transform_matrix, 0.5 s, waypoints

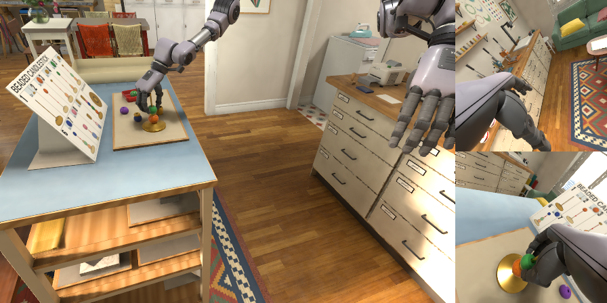R 459 -332 94, 0 0 -100, 98 -18 0, 30, tips 14 24 125, 22 68 125, 5 69 125, -12 43 56, -28 41 50. L 593 424 333, 0 0 -100, -100 0 0, 96, tips 15 12 123, 26 -105 124, 5 -106 125, -16 -106 122, -40 -102 103. Base. Camera 1092 346 542, -72 -38 -58, -51 86 6
right matrix: 0.178 0.984 0.002 0.459 0.984 -0.178 -0.001 -0.332 0.000 0.002 -1.000 0.094; gripper: 0.030; thumb: 0.014 0.024 0.125; index: 0.022 0.068 0.125; middle: 0.005 0.069 0.125; ring: -0.012 0.043 0.056; little: -0.028 0.041 0.050
left matrix: 0.000 -1.000 0.000 0.593 -1.000 0.000 0.000 0.424 0.000 0.000 -1.000 0.333; gripper: 0.096; thumb: 0.015 0.012 0.123; index: 0.026 -0.105 0.124; middle: 0.005 -0.106 0.125; ring: -0.016 -0.106 0.122; little: -0.040 -0.102 0.103
base: 0.000 0.000 0.000

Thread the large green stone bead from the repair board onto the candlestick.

right matrix: 0.178 0.984 0.002 0.458 0.984 -0.178 -0.001 -0.331 0.000 0.002 -1.000 0.138; gripper: 0.038; thumb: 0.014 0.018 0.125; index: 0.023 0.074 0.125; middle: 0.005 0.075 0.125; ring: -0.012 0.042 0.058; little: -0.028 0.040 0.052
